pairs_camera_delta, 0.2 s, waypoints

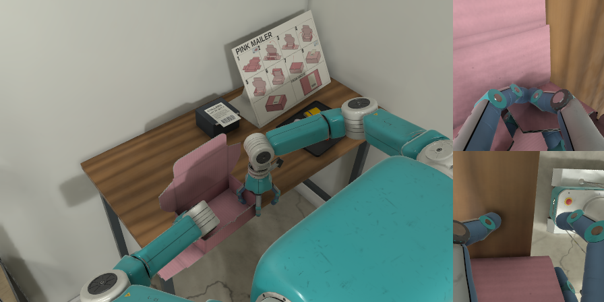R 97 153 1312, 4 74 67, -6 67 -74, 76, tips 0 -45 123, 45 0 123, 0 45 123, -42 0 121. L -122 226 1231, -28 29 91, -92 -34 -18, 1, tips 0 6 123, 6 0 122, 0 -9 122, -8 0 122. Base. Camera 1841, -1 -72 -70

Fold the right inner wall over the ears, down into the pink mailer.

R: position x=+3 y=+7 z=+8 rotation rx=-0.1 ry=+1.6 rz=-0.9 grip=-1 thumb thumb_x=+0 thumb_y=+0 thumb_z=+0 index index_x=+0 index_y=+0 index_z=+0 middle middle_x=+0 middle_y=-1 middle_z=+0 ring ring_x=+6 ring_y=+0 ring_z=+2 | L: position x=+0 y=+14 z=+9 rotation rx=-1.5 ry=+0.4 rz=-0.3 grip=-1 thumb thumb_x=+0 thumb_y=-8 thumb_z=-4 index index_x=-11 index_y=+0 index_z=-6 middle middle_x=+0 middle_y=+11 middle_z=-6 ring ring_x=+10 ring_y=+0 ring_z=-6 | base forward=+0 left=+0 turn_left=+0.0
